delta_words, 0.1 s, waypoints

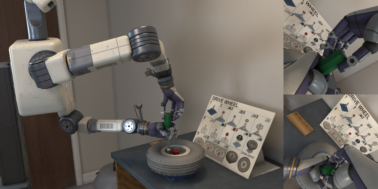R 84 455 1442, -27 94 -21, 73 34 59, 26, tips 15 26 124, 21 66 126, 4 68 125, -12 61 121, -28 63 110. L 113 509 1391, 48 4 -88, -88 -6 -48, 10, tips 15 -7 124, 19 -31 82, 6 -33 82, -9 -31 79, -19 -32 72. Base. Camera 1562, -1 24 97, 100 6 0

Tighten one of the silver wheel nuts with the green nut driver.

R right 0 cw 54 close 16t502511498i499491498m500496499r500501500l500501500 L right 0 tipaway 0 open 1t500500500i500500500m500500500r500500500l501498501 B499500500
